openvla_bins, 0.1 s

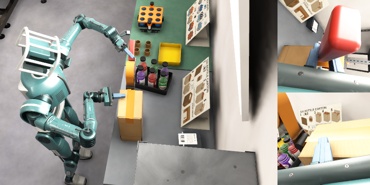R -94 20 1896, 97 -4 23, 18 79 -58, 0. L -40 -221 1927, 67 74 -4, -4 -2 -100, 22. Base. Camera 2703, -2 -59 -81

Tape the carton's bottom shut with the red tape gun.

128 128 128 128 128 128 0 128 133 126 127 128 128 1 128 128 128
